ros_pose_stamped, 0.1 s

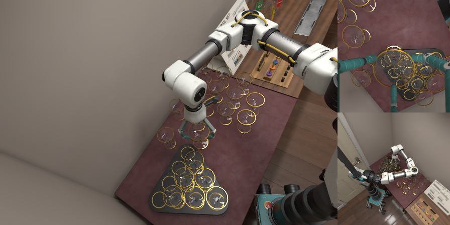R 442 -235 285, 0 0 -100, 2 100 0, 80, tips 0 -46 199, 41 23 199, -40 24 199. Base. Camera 378 147 1069, 21 -51 -83, -98 -7 -20
pose: {position: {x: 0.4425, y: -0.2351, z: 0.2848}, orientation: {x: 0.011, y: 1.000, z: -0.001, w: 0.001}}
gripper: {position: 0.0804}
thumb: {thumb_x: 0.0000, thumb_y: -0.0462, thumb_z: 0.1988}
index: {index_x: 0.0407, index_y: 0.0234, index_z: 0.1993}
middle: {middle_x: -0.0402, middle_y: 0.0237, middle_z: 0.1993}
base: {forward: 0.0000, left: 0.0000, turn_left: 0.000}

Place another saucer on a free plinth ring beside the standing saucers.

pose: {position: {x: 0.4906, y: -0.1933, z: 0.2997}, orientation: {x: 0.004, y: 1.000, z: 0.000, w: 0.001}}
gripper: {position: 0.0656}
thumb: {thumb_x: 0.0000, thumb_y: -0.0306, thumb_z: 0.1968}
index: {index_x: 0.0191, index_y: 0.0108, index_z: 0.1956}
middle: {middle_x: -0.0192, middle_y: 0.0116, middle_z: 0.1956}
base: {forward: 0.0000, left: -0.0002, turn_left: 0.000}
